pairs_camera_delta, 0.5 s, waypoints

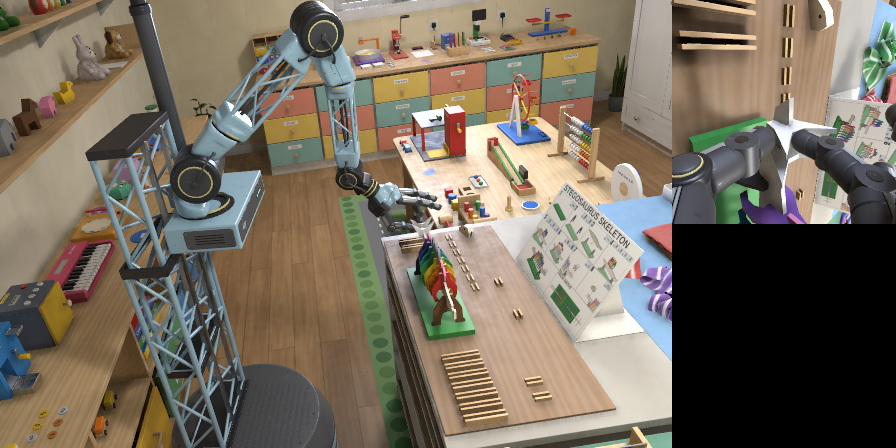R 251 -6 1808, 76 55 36, 65 -69 -32, 14, tips 0 -20 175, 30 96 176, 0 17 177, -30 97 176. Camera 1071, -12 -87 -48

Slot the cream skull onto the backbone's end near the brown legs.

position x=-23 y=-46 z=-23 rotation rx=+0.2 ry=-0.9 rz=+0.5 grip=+19 thumb thumb_x=+0 thumb_y=-10 thumb_z=+1 index index_x=+0 index_y=+28 index_z=-18 middle middle_x=+0 middle_y=+12 middle_z=+1 ring ring_x=+0 ring_y=+27 ring_z=-18
